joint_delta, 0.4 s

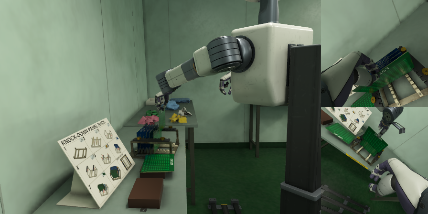R joints 70 79 -69 115 98 -58 -18, 480 -301 1174, 0 0 -100, 64 76 0, 11, tips 15 34 124, 23 60 125, 6 60 125, -10 40 66, -22 39 59. L joints 73 1 -76 55 27 -94 91, 705 35 1093, 4 5 -100, -75 -66 -7, 0, tips 16 -41 124, 24 -53 125, 7 -52 125, -10 -43 56, -22 -42 51. Torso joints 873. Base. Camera -451 847 1336, 81 -56 -16, -58 -82 -5

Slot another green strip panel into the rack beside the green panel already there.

R499502500499503501497501t500500500i500500500m500501500r500500500l500500500 L480528502518491547498501t502480491i498508497m498510494r500500500l501501501
